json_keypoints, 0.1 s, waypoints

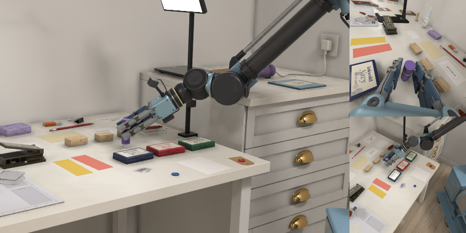R 353 805 61, -18 82 -54, 98 21 0, 36. Camera -1314 484 492, 97 10 -22, 11 -99 3
{"arm": {"points": [374.8, 707.0, 125.9, 326.2, 799.4, 60.6, 380.7, 811.2, 60.5]}}

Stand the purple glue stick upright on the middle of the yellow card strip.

{"arm": {"points": [374.2, 707.1, 127.1, 333.5, 801.0, 61.4, 372.4, 809.5, 61.4]}}
